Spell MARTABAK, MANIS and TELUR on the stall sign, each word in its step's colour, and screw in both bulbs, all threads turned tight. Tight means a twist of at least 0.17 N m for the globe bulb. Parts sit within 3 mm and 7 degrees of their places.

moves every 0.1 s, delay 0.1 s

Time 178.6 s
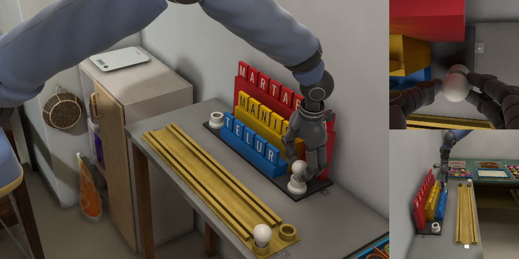C533 R571694497501599513541512410032t500472676i515527678m485527678e494545426

R499497500500549500500
R499497501500549500500
R499496501500547500500
R499496500500547500500
R499496500500547500500
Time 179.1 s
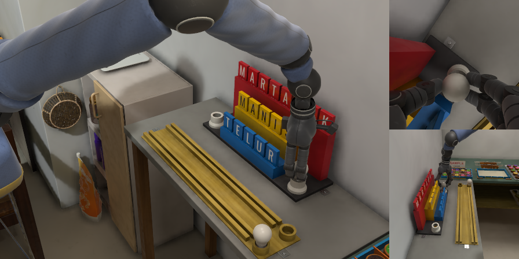C533 R571694497511599508452512413031t500473676i515527678m485526678e496552419

R499496500500547500500
R499496500500547500500
R499496500500547500500
R499496500499547501500
R499496500499540501500
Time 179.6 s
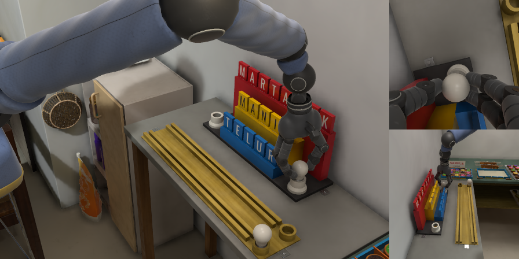C533 R571694497513599496402512484031t500473676i515527678m485526678e500557422

R498496500500530500500
R498496499500517499500
R498496499500506500500
hold
hold
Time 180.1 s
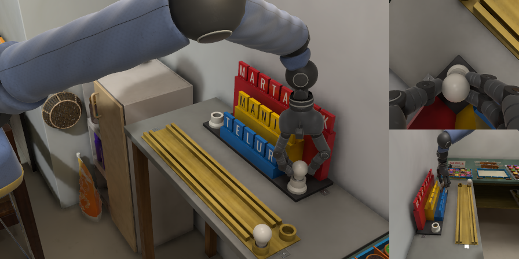C533 R571694496509599491405512530031t500473676i515526678m485527678e503559426

R498496500500512500500
R498496500500524500500
R499496501500528500500
R500496502500526500500i500480492m500475491
R500496503500517500500
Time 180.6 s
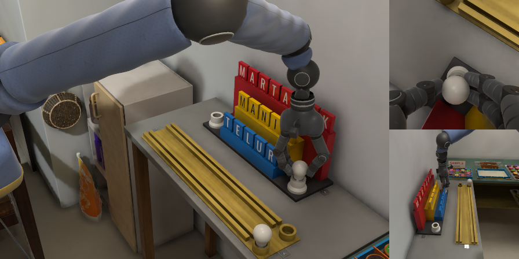C533 R571694495507599488416512553030t500473676i515523678m485529678e504560427

Ri500483493m500472490
hold
hold
R502495504501502500500t500514495i500492497m500485496
Rt500501500i500500499m500499500
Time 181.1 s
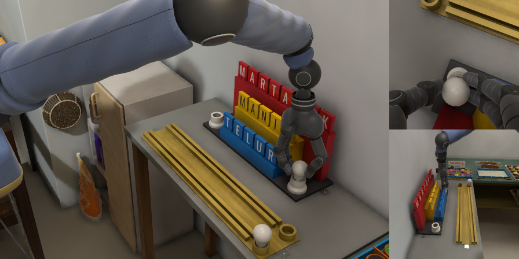C533 R571694495505599487424512563029t500474676i515522678m485530678e504561428

R501494504t500499500i500501500m500501500
R501494504t500498500i500502500m500502500
R501494503t500497499i500501499m500503499
R500493501t500494500i500507499m500506500e502503501
R499489500t500493500i500508499m500503500e501502499
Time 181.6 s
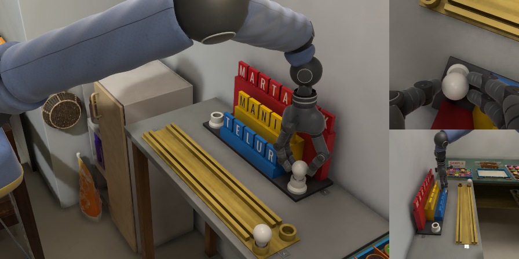C533 R571693497505599488425512565039t500469676i515529678m485533678e504560429

R497485498t500495500
R488478490500497500500t500498500i500503500
R480474481500493500500t500498500i500501500m500501500
R478479475501486501500e488507460
R479486473501479502500e489514458
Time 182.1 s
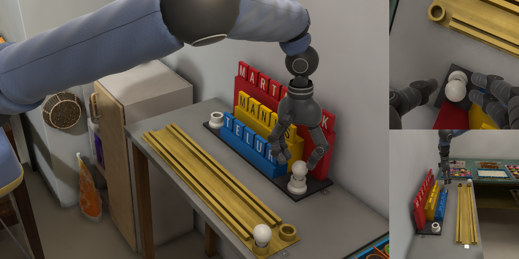C533 R566683491506599489420511559050t500463676i515536678m485535678e500558420

R480492472500477502500m500501500
R483494475500478501500
R485496477500480500500
R485496477500481500500
R485497477499481501500e483496478
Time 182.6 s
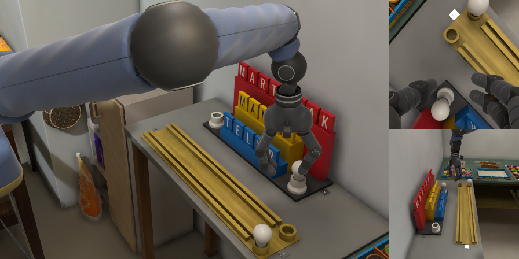C533 R557680477508599494403509522052t500462676i515536678m485536678e492564397

R484500476499480501500e478478487
R484500475500479500500e473468490
R484500474500478500500e471464493
R483504468500474499500e467460496
R481508462500470499500e466471488
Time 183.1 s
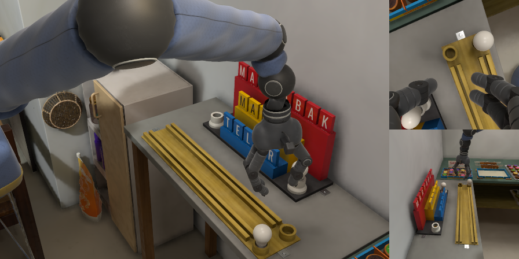C533 R549681463510599497402509480052t500462676i515536678m485536678e478552388

R480513460500468499500e470489478
R481521462500469498500e476499476
R486527472500478498500e489507483
R491530485500489499500e503514491
R496525495500496500500
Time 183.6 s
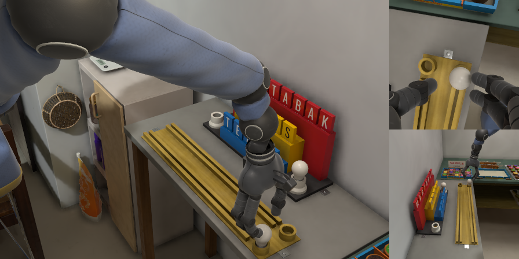C533 R540692444513599503425512435052t500462676i515536678m485536678e463544379

R498516499
R499506500
hold
hold
R498498500
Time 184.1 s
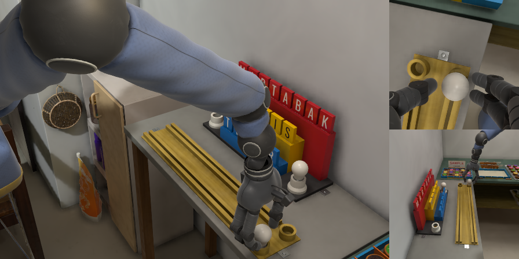C533 R540699443512599503426511434052t500462676i515536678m485536678e465548378

Rt500501500i500499500m500498500
R499498500t500504500i500495500m500495500
R500497500m500495500
R500498500t500504500i500496500m500495500
R499499500t500504500i500496500m500495500
Rt500504500i500496500m500495500
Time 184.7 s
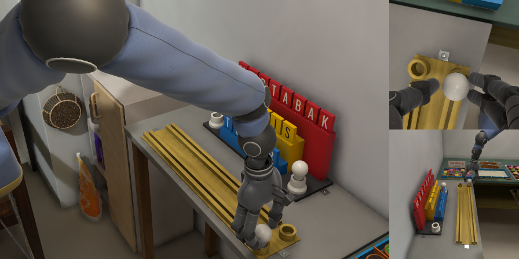C533 R540699443512599503426511434043t500466676i515532678m485531678e465548378

R499497500t500504500i500496500m500495500
R499492500t500504500i500496500m500495500
R498485500t500501500i500500501m500499500
R496475507t500505499i500497499m500496499
R493466516t500509497i500493498m500493497
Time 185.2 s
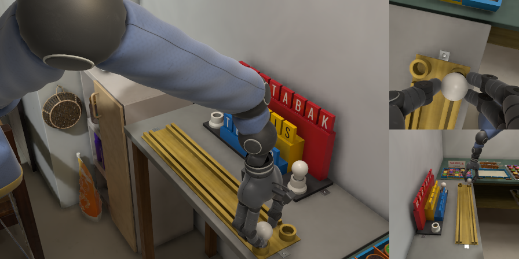C533 R540696443512599503426511434036t500469677i515528678m485527679e464546378

R489468529t500512496i500491497m500490497
R486474540499499500500
R485481546499496500500t500511497i500491498
R484485548500492501500e515495519
R483487547500486501500
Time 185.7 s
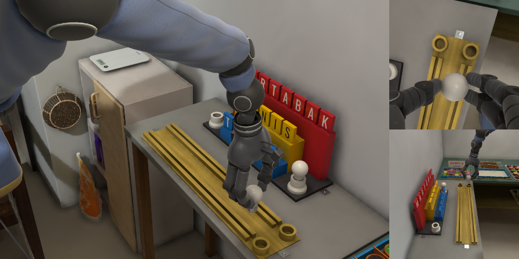C533 R534682460513599502428511432033t500471676i515527678m485526678e464540384

R484487548500481501500
R485489550500478501500
R485491550500477502500
R485492550500477502500e516493532
R486493550501477501500e514491534
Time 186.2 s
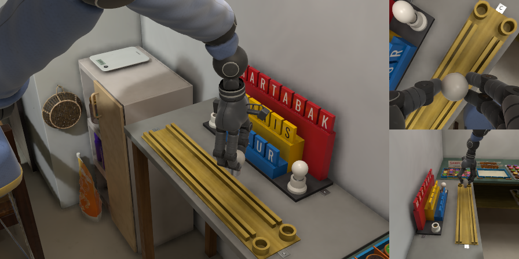C533 R526676488509599505456508411033t500470676i515527678m485526678e473535400

R486494550501478501500e514493534
R486494550501478501500
R487496550502477500500e516500532
R489496551502477500500e522511526
R490497551502477500500e522511529
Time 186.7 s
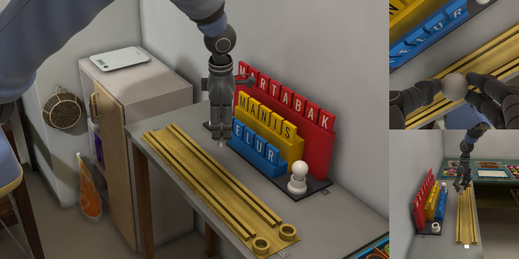C533 R519674517505600508498508400033t500470676i515527678m485526678e480529422

R490499551502477500500e523514530
R490500551502478500500e525519529
R493502551502478500500e525522529
R495504551503480500500e520515536
R496506551503483500500e520517537
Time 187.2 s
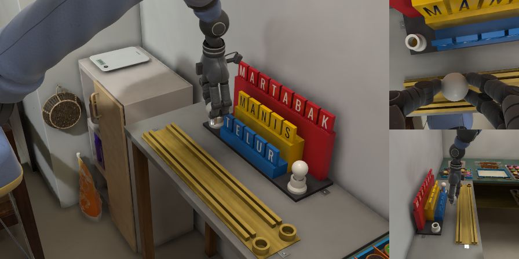C533 R514675546501599510540509409033t500470676i515527678m485526678e492536441

R498509551502489500500e520520540
R503513549501495500500e515517544
R508516543501498499500e516521538
R511517533e518527527
R511515520e514522517
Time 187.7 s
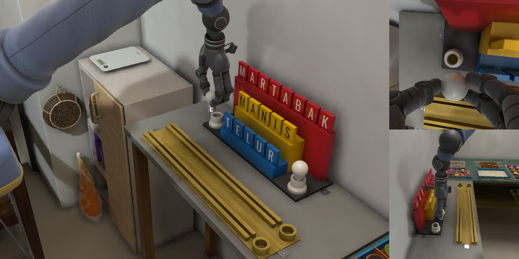C533 R515682573498599512556511418033t500470676i515527678m485526678e501544465

R509510510
R504504504
R500500501
hold
hold
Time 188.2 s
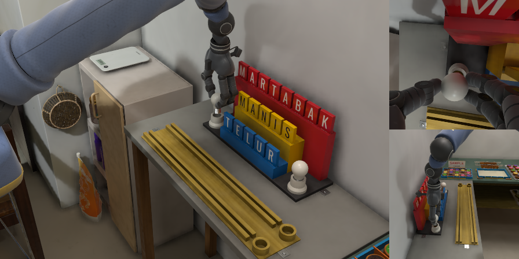C533 R519687579499599513556511418033t500470676i515527678m485526678e504550471

hold
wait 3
R499503499
R498507498
R498508499
R499506500500502500500
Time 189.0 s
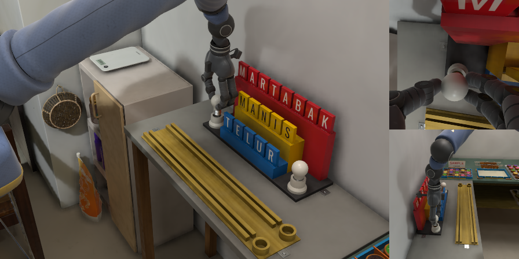C533 R519689579499599513556511418033t500470676i515527678m485526678e504550471

R499503500500511500500
R499500501501522500500e507512497
R499501501500534500500e510519496
R499500500500542500500
R499500501500546500500
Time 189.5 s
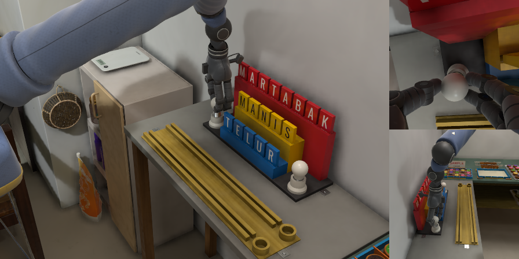C533 R519691579502599513527512405033t500471676i515527678m485526678e507555470

R499500501500547500500e505510511
R500500501500547500500
R500500501500547500500
R500500501499547500500e502507518
R501500500499547500500
